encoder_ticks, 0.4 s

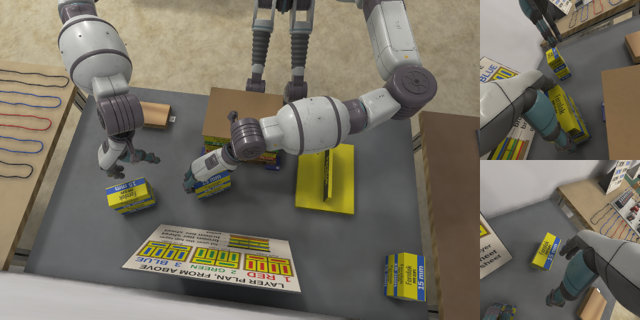R joints 149 60 -115 94 84 -91 104, 768 -451 186, -10 30 -95, 28 -91 -31, 99, tips 21 -2 154, 30 118 155, 6 118 155. L joints 121 13 -90 86 79 -53 14, 758 -244 102, 0 0 -100, -46 89 0, 119, tips 21 12 152, 30 -130 152, 6 -124 154. Torso joints 315. Camera 1075 -136 1037, -38 -2 -93, -6 100 1
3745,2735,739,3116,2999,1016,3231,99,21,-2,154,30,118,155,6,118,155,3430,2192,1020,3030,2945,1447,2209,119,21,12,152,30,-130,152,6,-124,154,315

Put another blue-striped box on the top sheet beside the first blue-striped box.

3739,2686,683,3096,2837,1058,3225,109,21,-7,154,30,123,155,6,124,155,3468,2203,1027,3058,2954,1426,2252,105,22,-17,156,29,-111,157,6,-112,156,314
